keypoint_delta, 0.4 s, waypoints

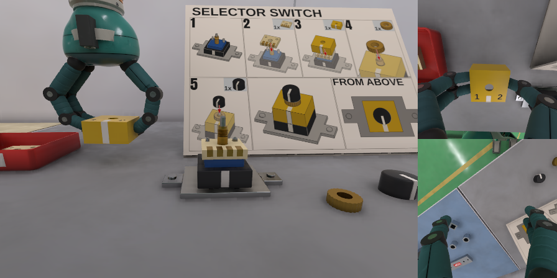R 391 -72 156, 0 100 0, -89 0 45, 126, tips 0 -75 146, 12 74 147, -12 74 147. L -136 55 277, 0 100 0, 100 0 4, 51, tips 0 37 137, 12 -32 131, -12 -31 131. Base. Camera 104, 0 24 97, 100 0 0

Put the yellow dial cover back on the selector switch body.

R500500500 L530443487485500499514499500t500493498i500504499m500503499 B500500500
